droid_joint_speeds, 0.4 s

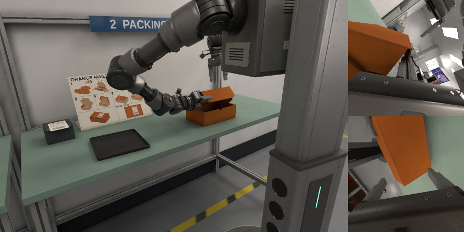R joints 103 4 -115 86 -69 26 -103, 502 -62 224, -20 0 -98, 98 8 -20, 110. L joints 55 43 -117 104 30 22 -83, 411 57 150, 17 -98 0, -68 -12 73, 2. Torso joints 843. Base. Camera -543 632 434, 88 -35 -32, -38 -92 -3

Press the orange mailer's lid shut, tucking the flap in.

[-0.25, -0.14, -0.12, -0.07, 0.11, -0.17, -0.11, 0.03, 0.00, 0.00, 0.00, -0.01, 0.00, 0.00, -0.04, 1.00, 0.000, 0.000, 0.000, 0.000]
